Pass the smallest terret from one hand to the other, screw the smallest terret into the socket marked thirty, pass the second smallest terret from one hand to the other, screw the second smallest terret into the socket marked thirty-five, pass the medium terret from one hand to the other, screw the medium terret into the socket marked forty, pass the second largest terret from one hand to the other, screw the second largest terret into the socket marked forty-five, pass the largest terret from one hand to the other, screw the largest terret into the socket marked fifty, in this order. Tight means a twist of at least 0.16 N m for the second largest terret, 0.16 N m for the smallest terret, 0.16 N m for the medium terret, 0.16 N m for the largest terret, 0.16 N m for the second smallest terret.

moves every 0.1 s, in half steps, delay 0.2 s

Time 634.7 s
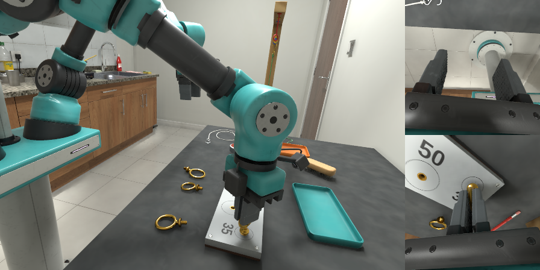C519 R526569333500600500545499411005 L493536445506600497461500408065

R500500500502604501500
R500500500502604501500
R500500500499604502500
R500500500499604502500
R500500500502604501500
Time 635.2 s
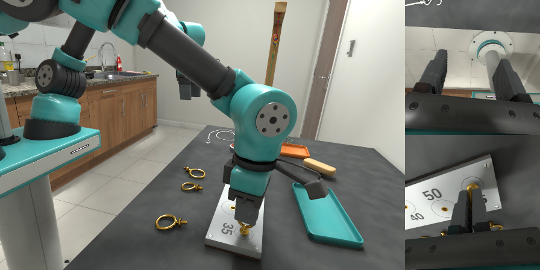C519 R526569333501600500450500413005 L493536445506600497461500408065

R500498500502604501500
R500498500502604501500
R500498500502604501500
R500498500502606501500
R500498500502606501500
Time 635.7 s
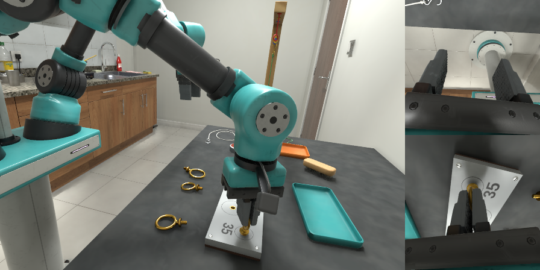C519 R526569333501600500400500494005 L493536445506600497461500408065

R500498500502604501500
R500498500500604500500
R500498500500592500523
R500498500500556500500
R500500500500522500500
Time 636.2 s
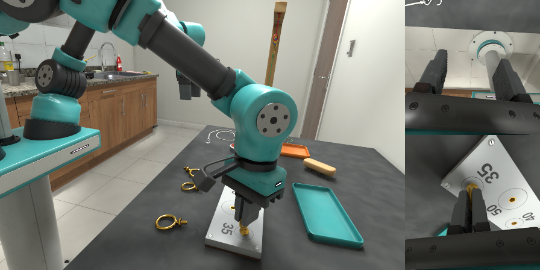C519 R526569333500600500442500581005 L493536445506600497461500408065

R500502500500506500500
hold
hold
hold
hold
R500500500500456500515
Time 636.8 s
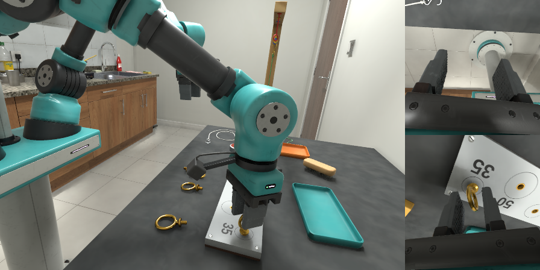C519 R526569333500600500465500594028 L493536445506600497461500408065

R500500500500412500500
R500500500500396500500
R500500500500396500500
R500500500500394500500
R500500500500396500500
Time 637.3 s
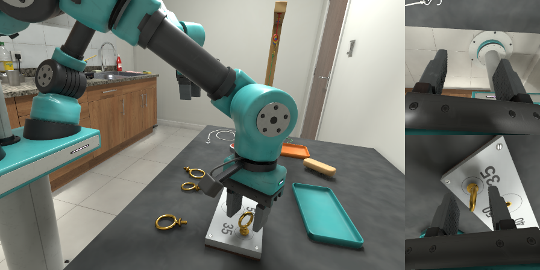C519 R526569333500600500417500555043 L493536445506600497461500408065

R500500500500396500500
R500500500500396500500
R500500500500396500500
R500500500502396501500
R500500500502396501500
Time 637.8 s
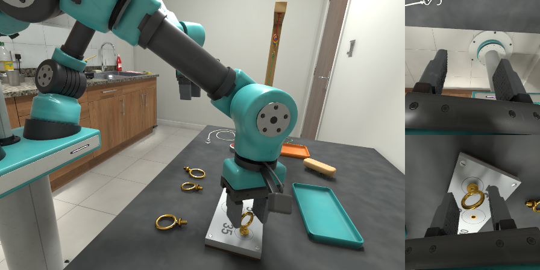C519 R526569333500600499409500459043 L493536445506600497461500408065

R500500500501396498500
R500498500501396498500
R500498500500396500500
R500500500500396500500
R500502500500396500500
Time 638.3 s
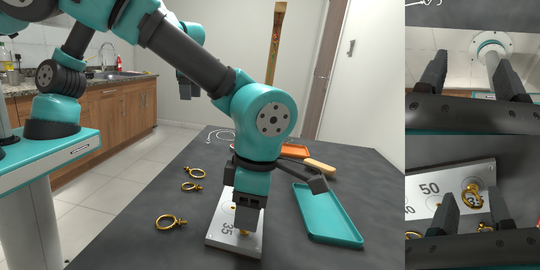C519 R526569333500600500484500401043 L493536445506600497461500408065

R500500500500398500500
R500500500501394498500
R500500500501396498500
R500500500500396500500
R500500500500398500500
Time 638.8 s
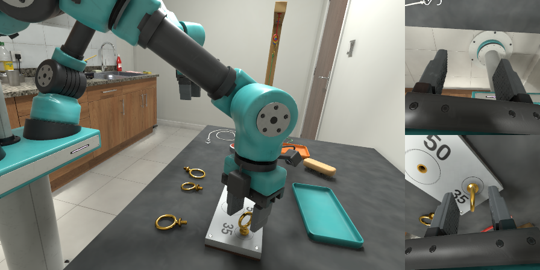C519 R526569333500600500575500434043 L493536445506600497461500408065

R500500500501396498500
R500500500501394498500
R500500500498396499500
R500500500498396499500
R500500500500394500500
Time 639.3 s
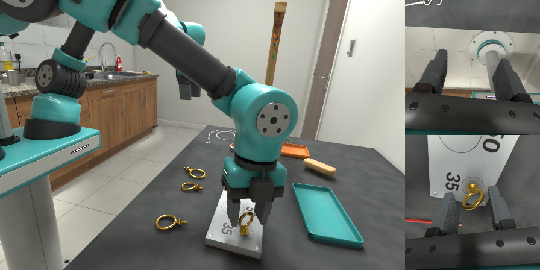C519 R526569333500600500597500526043 L493536445506600497461500408065

R500500500500396500500
R500500500501394498500
R500500500501396498460
R500500500500422500460
R500502500500462500460
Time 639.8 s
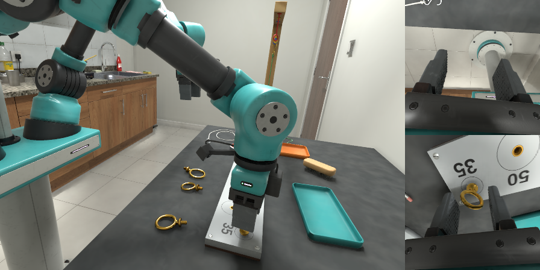C519 R526569333501600500530500595043 L493536445506600497461500408065

R500502500500486500500
hold
hold
hold
hold
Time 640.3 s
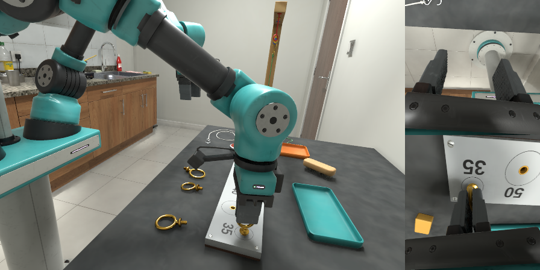C519 R526569333500600500502500600005 L493536445506600497461500408065

hold
R500500500500544500500
R500500500500590500500
R500500500500604500500
R500500500502602501500
R500500500502604501500
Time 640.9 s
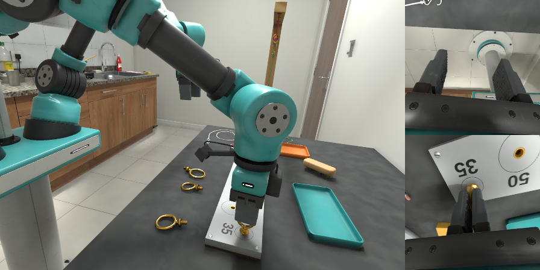C519 R526569333501600500544500590005 L493536445506600497461500408065

R500500500499604502500
R500500500499604502500
R500500500502604501500
R500500500502606501500
R500500500502604501500
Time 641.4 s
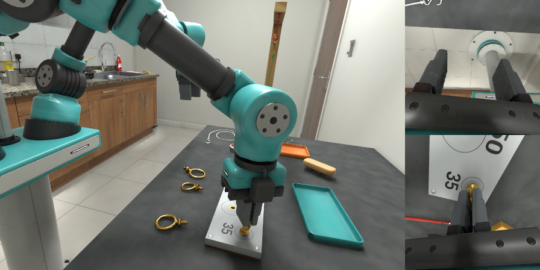C519 R526569333500600500599500512005 L493536445506600497461500408065

R500500500502604501500
R500500500502604501500
R500500500500604500500
R500500500500606500500
R500500500502606501500
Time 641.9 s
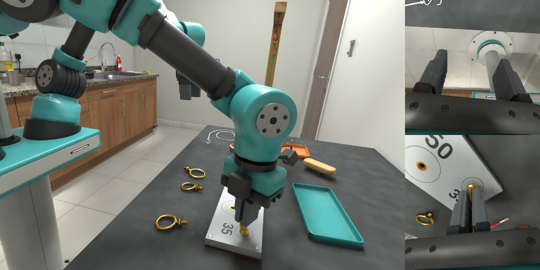C519 R526569333500600500564499423005 L493536445506600497461500408065

R500500500502604501500
R500500500500604500500
R500500500500606500500
R500500500500602500500
R500500500499604502500
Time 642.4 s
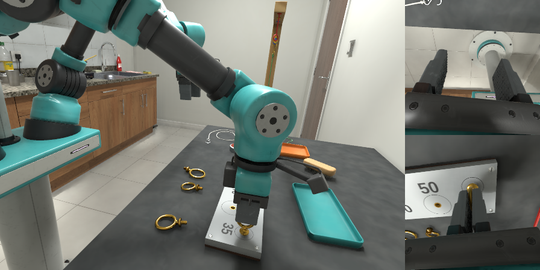C519 R526569333501600500470500405005 L493536445506600497461500408065

R500500500502604501500
R500500500502606501500
R500500500502606501500
R500498500502604501500
R500498500502606501500
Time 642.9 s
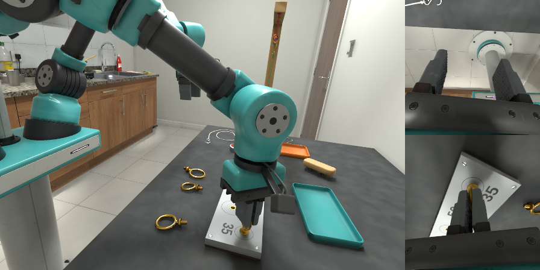C519 R526569333501600500404500473005 L493536445506600497461500408065

R500498500502606501500
R500498500502604501500
R500498500502606501500
R500498500500602500523
R500498500500578500500
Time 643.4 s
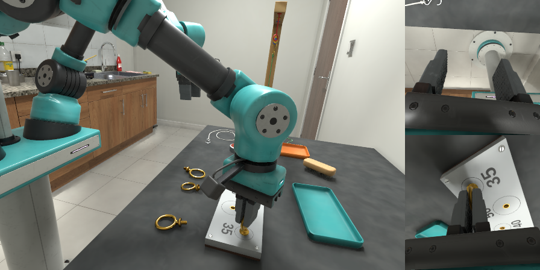C519 R526569333500600500426500567005 L493536445506600497461500408065

R500500500502542501500
hold
R500500500500502500500
hold
hold
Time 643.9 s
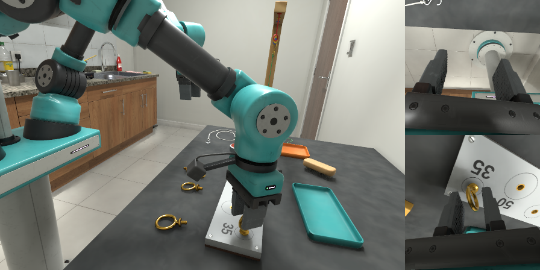C519 R526569333500600500465500594028 L493536445506600497461500408065

R500500500500492500515
R500500500500456500500
R500500500500416500500
R500502500500400500500
R500500500500396500500
R500500500501396498500
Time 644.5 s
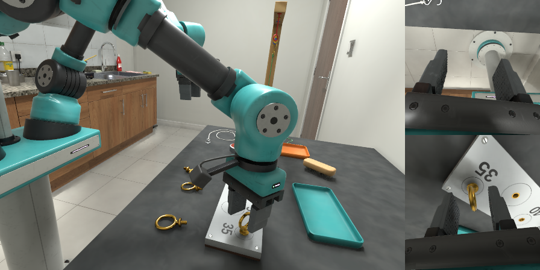C519 R526569333500600500436500577043 L493536445506600497461500408065

R500500500501396498500
R500500500500398500500
R500500500500396500500
R500500500500394500500
R500500500500396500500
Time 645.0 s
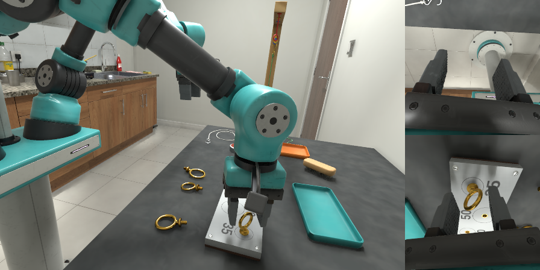C519 R526569333500600500401500489043 L493536445506600497461500408065

R500500500500398500500
R500500500500396500500
R500500500500394500500
R500500500501396498500
R500500500501396498500
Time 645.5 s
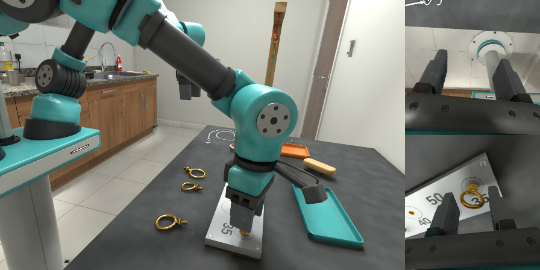C519 R526569333500600500456500410043 L493536445506600497461500408065

R500500500500396500500
R500500500500394500500
R500500500500398500500
R500500500500396500500
R500500500500394500500
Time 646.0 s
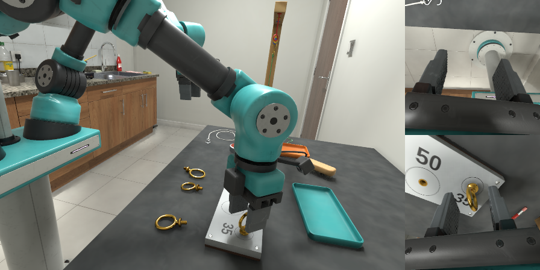C519 R526569333500600500552500414043 L493536445506600497461500408065

R500500500501398498500
R500500500501396498500
R500500500500398500500
R500500500500396500500
R500500500501396498500
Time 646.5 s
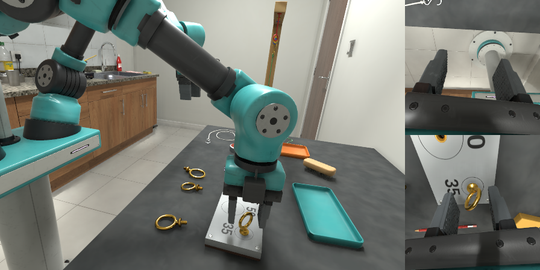C519 R526569333500600500600500496043 L493536445506600497461500408065

R500500500501394498500
R500500500500396500500
R500500500500396500500
R500500500501396498460
R500500500501422498460
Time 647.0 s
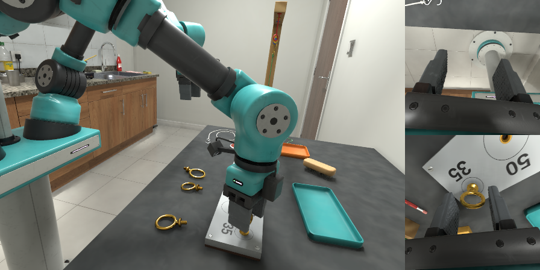C519 R526569333500600500558500582043 L493536445506600497461500408065

R500502500500460500460
R500502500500486500467
hold
hold
hold
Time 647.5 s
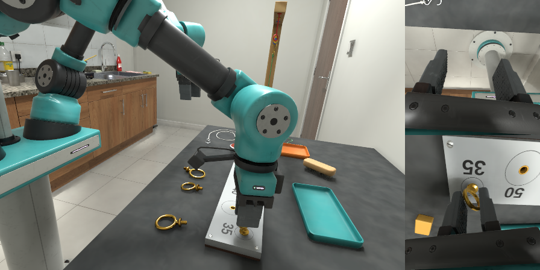C519 R526569333500600500502500600016 L493536445506600497461500408065

hold
hold
R500500500500546500500
R500500500499590502500
R500500500499602502500
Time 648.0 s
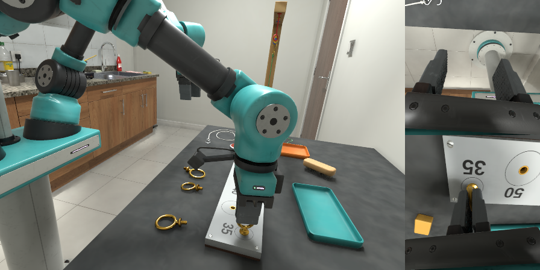C519 R526569333500600500507500600005 L493536445506600497461500408065

R500500500500602500500
R500500500499604502500
R500500500499606502500
R500500500500602500500
R500500500500604500500
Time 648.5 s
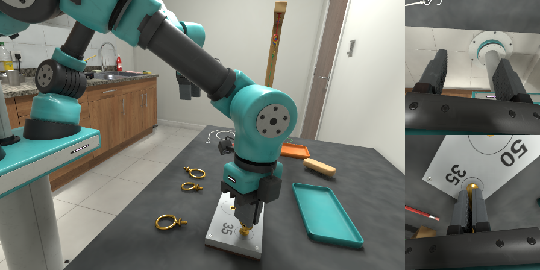C519 R526569333500600500587500549005 L493536445506600497461500408065

R500500500500604500500
R500500500500606500500
R500500500502606501500
R500500500502604501500
R500500500500604500500
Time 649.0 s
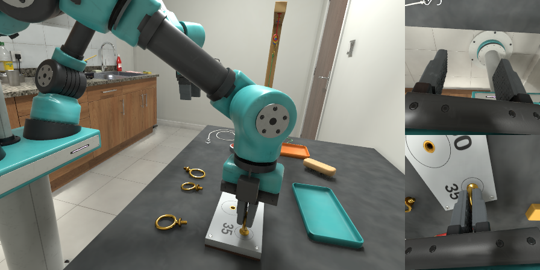C519 R526569333501600500589499454005 L493536445506600497461500408065

R500500500500604500500
R500500500502604501500
R500500500502604501500
R500500500500606500500
R500500500499604502500
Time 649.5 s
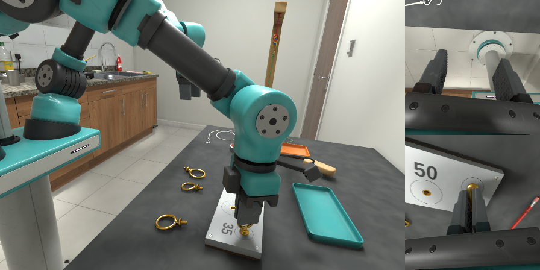C519 R526569333501600500510500400005 L493536445506600497461500408065

R500500500502604501500
R500500500502606501500
R500500500501606503500
R500500500501606503500
R500500500502604501500
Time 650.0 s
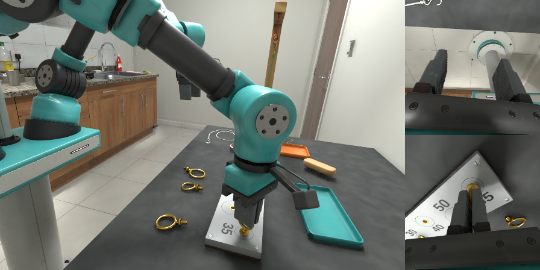C519 R526569333501600500422500438005 L493536445506600497461500408065

R500500500502602501500
R500500500502604501500
R500498500502606501500
R500498500500604500500
R500498500500604500500
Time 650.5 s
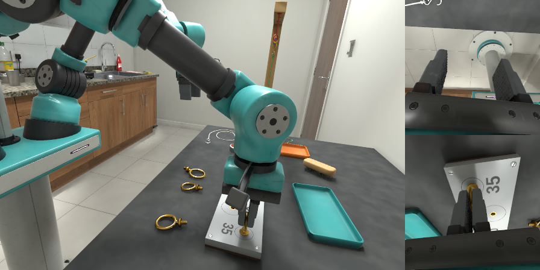C519 R526569333500600500405500532005 L493536445506600497461500408065

R500498500502604501523
R500498500500580500500
R500498500500542500500
R500500500500514500500
hold
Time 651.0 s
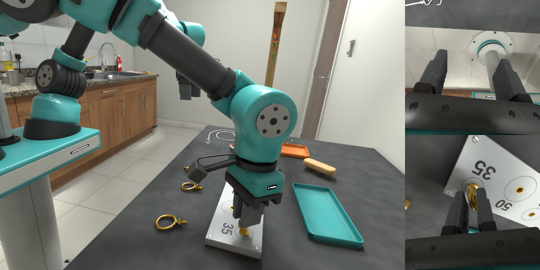C519 R526569333500600500462500593019 L493536445506600497461500408065

hold
R500502500500454500515
R500500500500410500500
R500500500500398500500
R500500500500396500500
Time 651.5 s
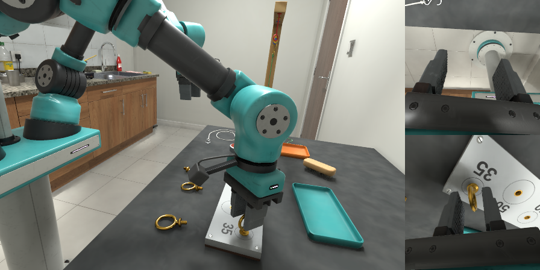C519 R526569333500600500444500583032 L493536445506600497461500408065

R499500502500396500500
R500500500500394500500
R500500500500396500500
R500500500502396501500
R500500500502396501500
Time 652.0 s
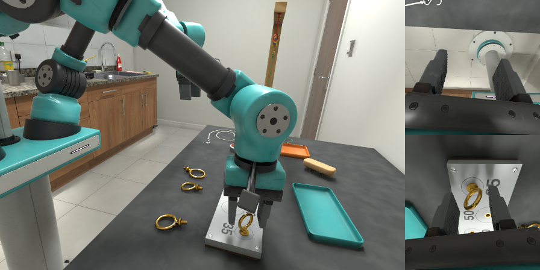C519 R526569333500600499400500499043 L493536445506600497461500408065

R500500500501396498500
R500500500501396498500
R500500500500396500500
R500500500500396500500
R500500500500396500500
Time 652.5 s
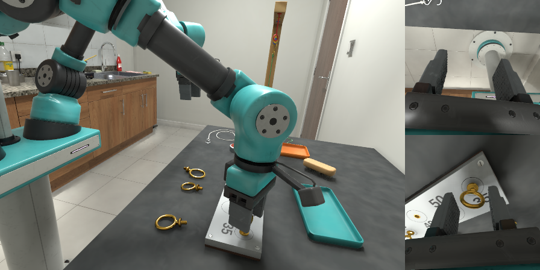C519 R526569333500600500447500415043 L493536445506600497461500408065

R500500500500398500500
R500500500501396498500
R500500500501396498500
R500500500500394500500
R500500500500394500500
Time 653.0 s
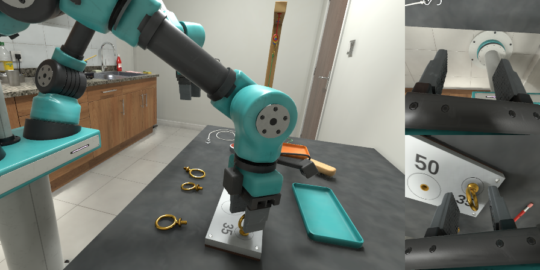C519 R526569333500600500542500409043 L493536445506600497461500408065

R500500500500394500500
R500500500501396498500
R500500500501396498500
R500500500500396500500
R500500500500398500500
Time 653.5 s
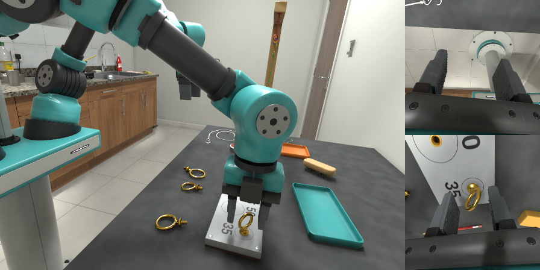C519 R526569333500600500599500487043 L493536445506600497461500408065

R500500500501396498500
R500500500501394498500
R500500500498396499500
R500500500498394499500
R500500500500396500460
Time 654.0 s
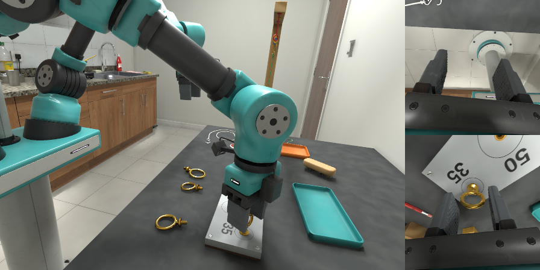C519 R526569333500600500565500576043 L493536445506600497461500408065

R500500500502420501460
R500502500500460500460
R500502500501488498466
hold
R500500500500500500500
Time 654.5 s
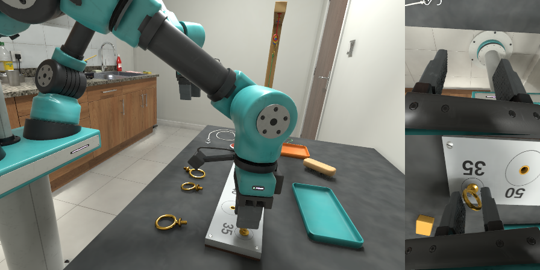C519 R526570333500600500503500600021 L493536445506600497461500408065

hold
hold
hold
R500500500500542500500
R500500500500584500500
R500500500499596502500
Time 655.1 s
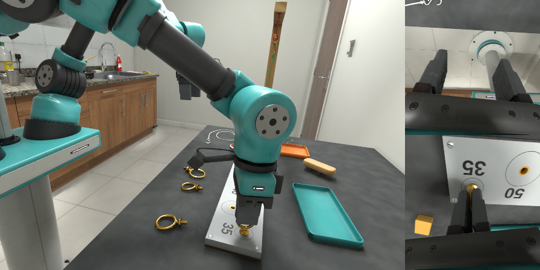C519 R526570333501600500503500600005 L493536445506600497461500408065

R500500500499598502500
R500500500502600501500
R500500500502600501500
R500500500501598503500
R500500500501598503500
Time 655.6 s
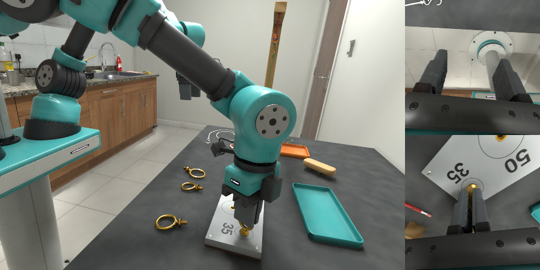C519 R526570333501600500578500562005 L493536445506600497461500408065

R500500500502600501500
R500500500500600500500
R500500500502598501500
R500500500502598501500
R500500500500598500500
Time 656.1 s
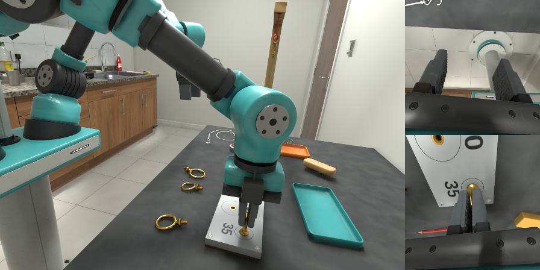C519 R526570333500600499596499473005 L493536445506600497461500408065

R500500500500600500500
R500500500502596501500
R500500500502598501500
R500500500500598500500
R500500500500596500500
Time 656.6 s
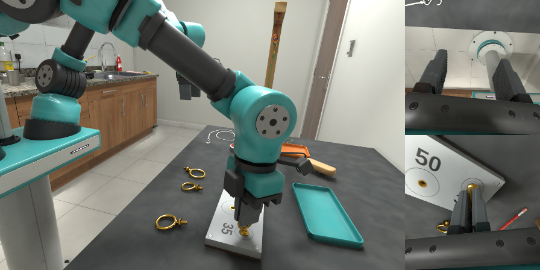C519 R526570333500600500535500406005 L493536445506600497461500408065

R500500500500584500500
R500500500500568500500
R500500500502554501500
R500500500502542501500
R500500500500532500500
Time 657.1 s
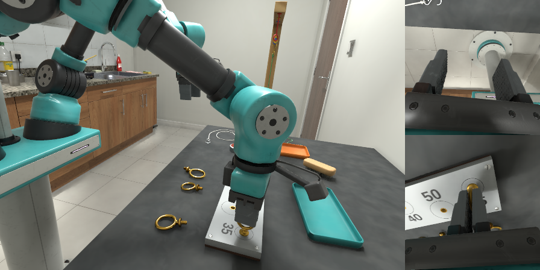C519 R526570333501600500455500411005 L493536445506600497461500408065

R500500500499522502500
R500500500499512502500
hold
hold
R500500500502504501517
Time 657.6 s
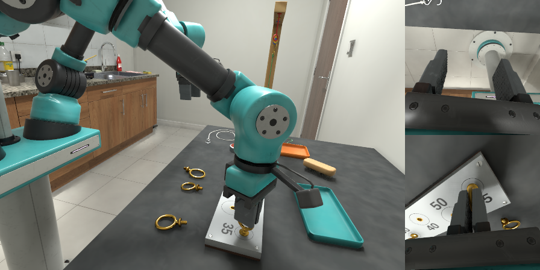C519 R526570333500600499435500424005 L493536445506600497461500408065

hold
hold
hold
R500500500500500500500
hold
